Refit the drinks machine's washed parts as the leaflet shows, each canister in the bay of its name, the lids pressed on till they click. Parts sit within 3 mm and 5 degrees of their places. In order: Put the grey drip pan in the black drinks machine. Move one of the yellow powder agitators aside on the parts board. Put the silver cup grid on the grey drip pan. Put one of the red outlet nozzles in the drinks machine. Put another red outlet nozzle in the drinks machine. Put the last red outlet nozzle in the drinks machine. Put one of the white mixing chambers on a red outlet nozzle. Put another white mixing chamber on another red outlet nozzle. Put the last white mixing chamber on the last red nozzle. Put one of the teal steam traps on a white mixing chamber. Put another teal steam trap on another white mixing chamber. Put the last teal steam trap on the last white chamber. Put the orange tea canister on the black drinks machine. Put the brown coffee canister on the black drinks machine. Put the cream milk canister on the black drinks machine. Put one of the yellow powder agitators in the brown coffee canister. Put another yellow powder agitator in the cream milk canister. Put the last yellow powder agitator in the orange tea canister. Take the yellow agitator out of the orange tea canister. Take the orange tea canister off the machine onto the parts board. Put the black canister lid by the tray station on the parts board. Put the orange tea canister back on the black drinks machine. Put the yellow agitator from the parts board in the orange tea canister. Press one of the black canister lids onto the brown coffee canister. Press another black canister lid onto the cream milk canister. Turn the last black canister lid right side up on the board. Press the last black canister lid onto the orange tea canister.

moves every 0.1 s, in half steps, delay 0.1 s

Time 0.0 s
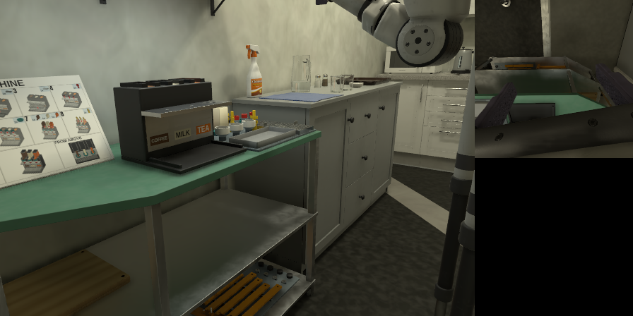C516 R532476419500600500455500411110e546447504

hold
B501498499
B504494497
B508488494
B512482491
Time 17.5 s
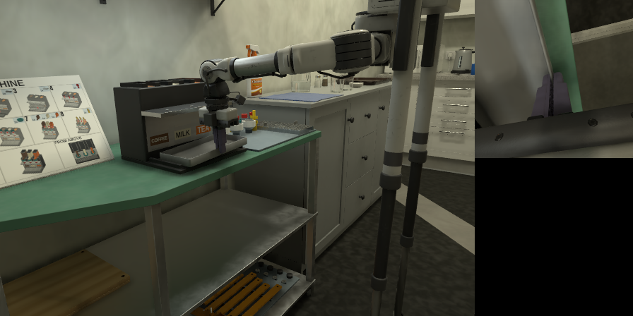C516 R484567501503600504579500439003e563499461

R500508500497500504500
R502514503496500505500
R500516504
R501512502
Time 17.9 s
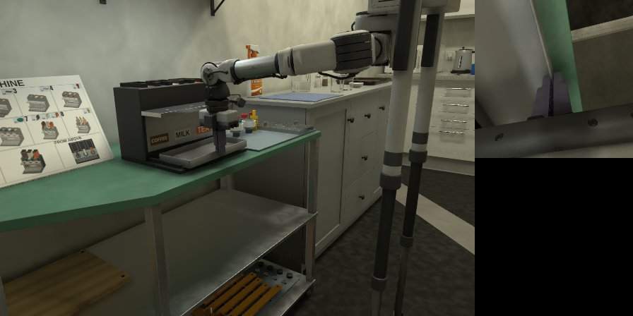C516 R484569501501600502579500439003e563499461

hold
hold
R501502502502500499500
hold
hold
R501504502502500499514
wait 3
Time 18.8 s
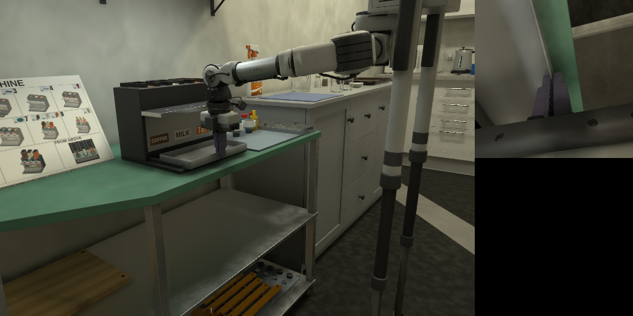C516 R484570501500600501579501439003e564499461

hold
hold
hold
R500502500
R498498501
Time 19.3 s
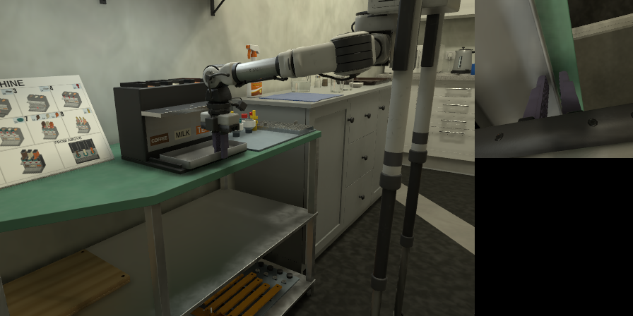C516 R484570502500600501579501439017e564500461

R491498505505500504500
R484498512509500511500
R481498515512500514500
R479498516513500515500
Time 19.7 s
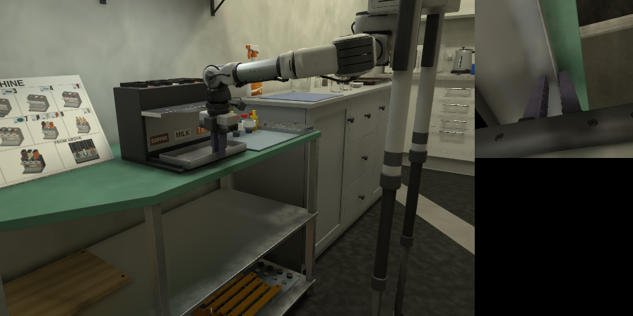C516 R482570504494600506579509439017e565502460

R478498517514500517500
R478498519514500517500
R482498517512500516500
R485498513510500513500
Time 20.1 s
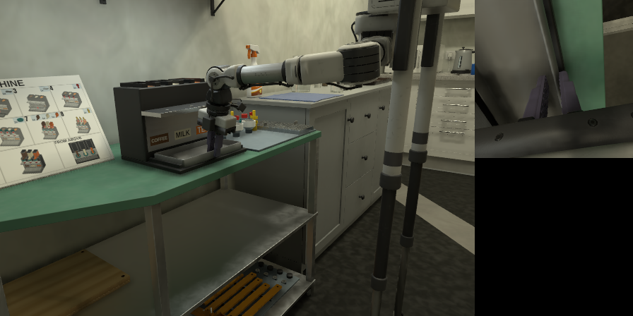C516 R477570507482597516577524440017e568506459

R489498509507500508500
hold
hold
R504474495
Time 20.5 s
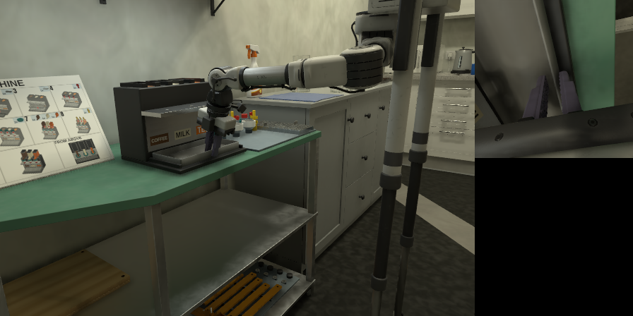C516 R476570508479596518576528441017e569508459

R514446492
R531430506503500494500
R547432531508502486510
R559438556512504480500
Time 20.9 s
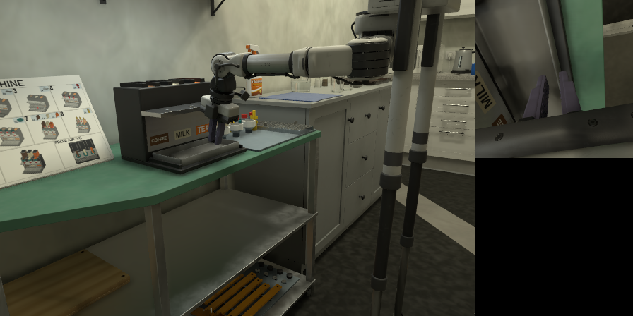C516 R482557510483596521577526441017e572501457

R566446573512504477500
R567456586512506477500
R568468593512508480500
R564478597506508483500
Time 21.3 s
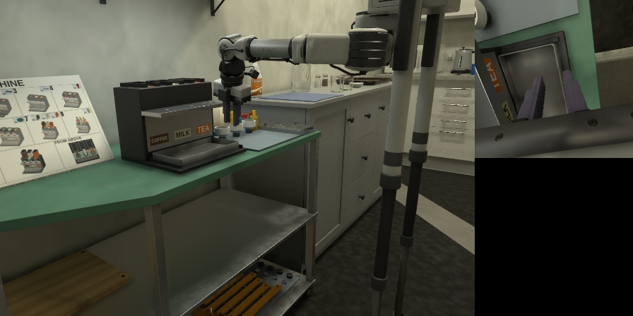C516 R495547527498595530578520440027e569497458

R562484598503508485500
R555488602504508486500
R548492606504506486500
R535492608502506487500
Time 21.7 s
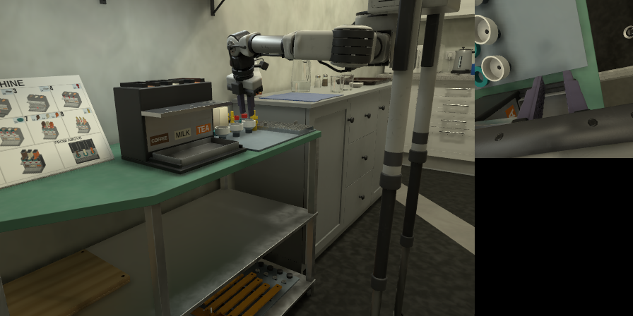C516 R506545546508595531576515437027e563496461

R529492612502506487500
R521492612504506486500
R517494612506506485500
R511496613507504487500
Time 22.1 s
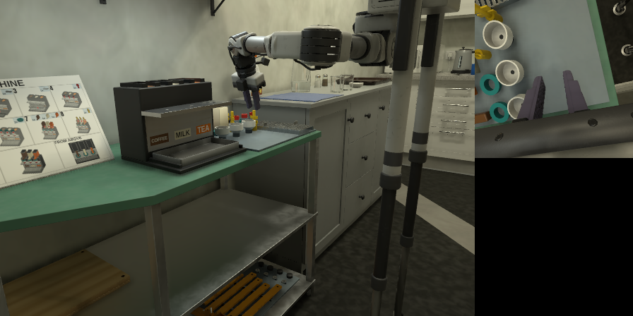C516 R511543572520592533575508434027e544495475

R509498614507504487500
R507498615507504484500
R507498615507504484500
R507500615508504486500
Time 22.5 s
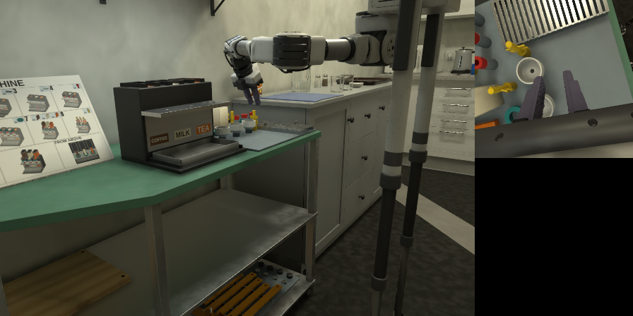C516 R513543594529589536573504432027e533497488

R507500611508504486500
R504500594507502487500
R502500572506502490500
R500500541
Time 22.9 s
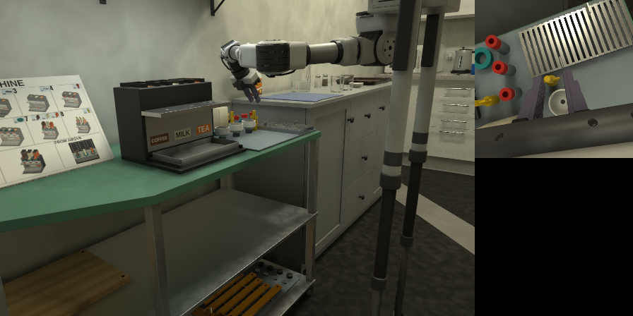C516 R514543615538584539572500430027e523500507

hold
hold
hold
hold
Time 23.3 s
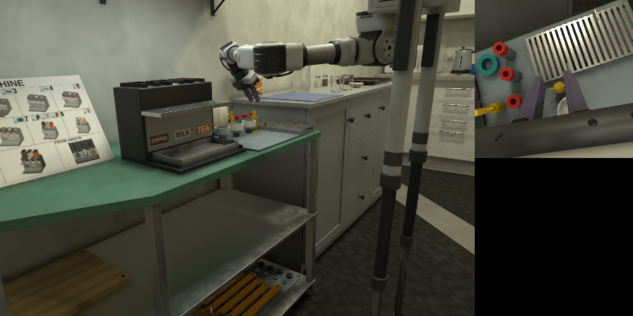C516 R514543619540583540571500430027e522502511

hold
R499500498
hold
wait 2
R499518498500496500500
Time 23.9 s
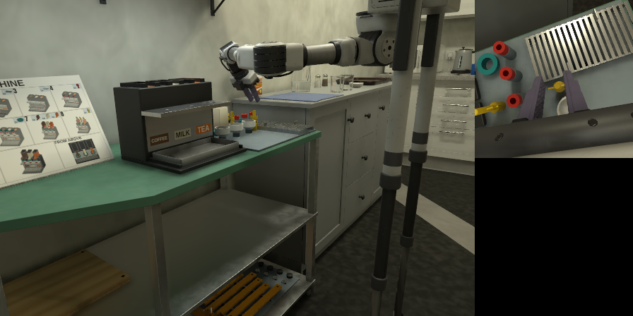C516 R514543619539583540571500430027e522502511

R497536499500494500500
R497544499
R500540500500498500500
R500536500
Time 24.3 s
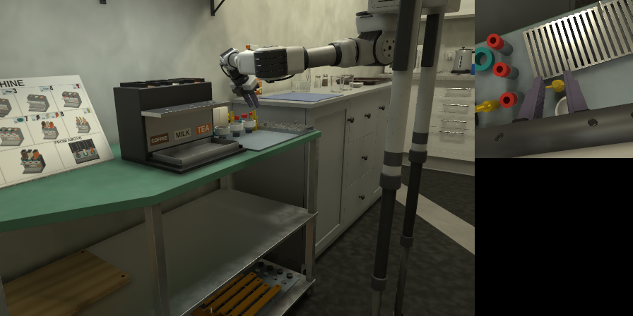C516 R513550618538583541573500432027e522504510

R500530500
R500518500
hold
hold
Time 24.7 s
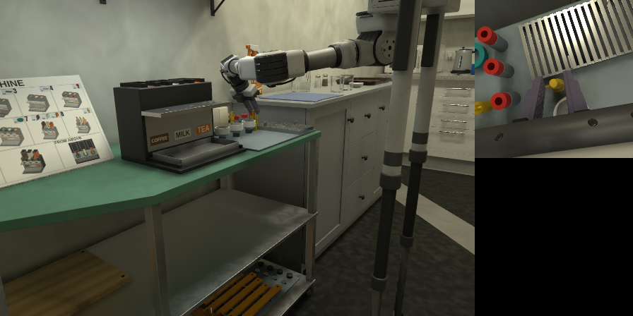C516 R513555618538583541574500432027e523508510

R500500500500500500474
hold
hold
hold
hold
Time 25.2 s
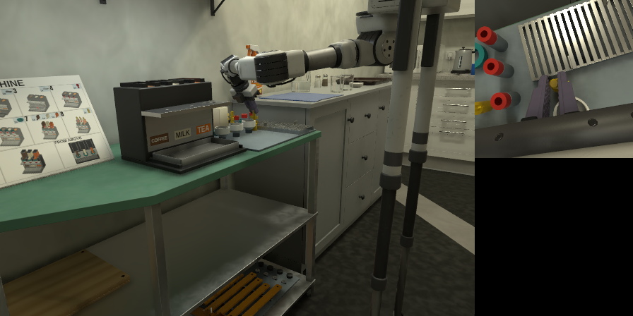C516 R513555618538583541574500432012e523508510

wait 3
R500488500
R503472501
R516448500
R535430497
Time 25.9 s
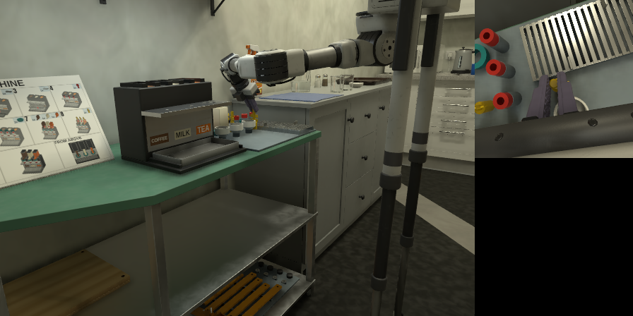C516 R513552618538583541574500432011e523506510

R554426481500498500500
R565436461500496500500e521462447
R567454435502496499500e537476422
R560472414502496499500e549488411
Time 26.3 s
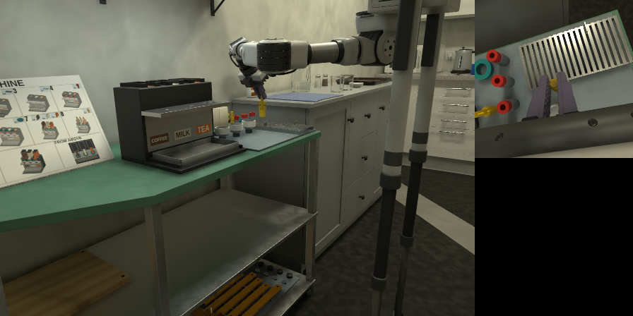C516 R524538615537583542575500434011e525499504

R548498402501496497500
R537518399499496498500
R532536402499496498500
R527550409500496500500
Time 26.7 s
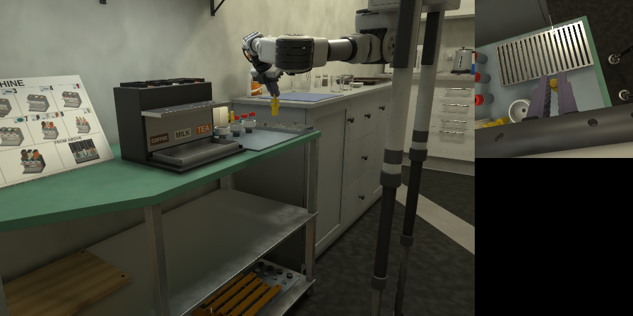C516 R534537596536582544577501436011e537499484

R519554432
R511550455500498500500
R506532478
R502512492
